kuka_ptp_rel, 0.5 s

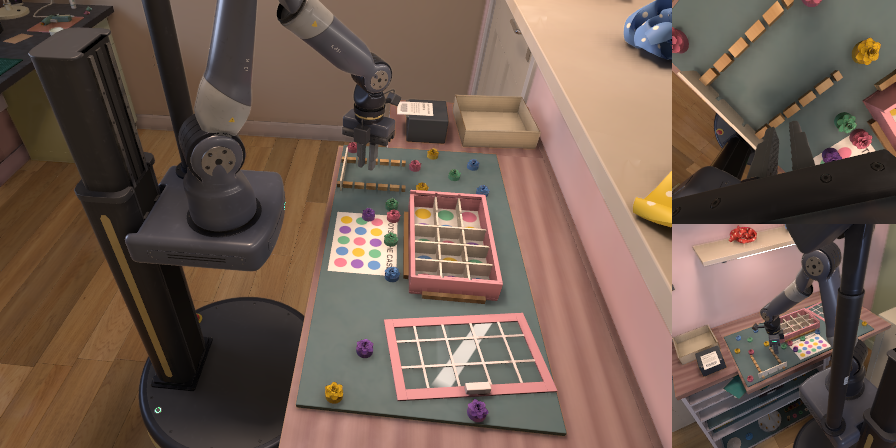R joints -30 25 108 -1 47 -38, 366 172 84, 1 -1 -100, 92 -38 1, 16. Torso joints 500. Base. Camera 391 -794 734, -8 75 -66, 99 10 0

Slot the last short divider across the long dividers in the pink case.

PTP_REL {A1 -12.01, A2 0.60, A3 3.28, A4 0.00, A5 -3.82, A6 -7.35}
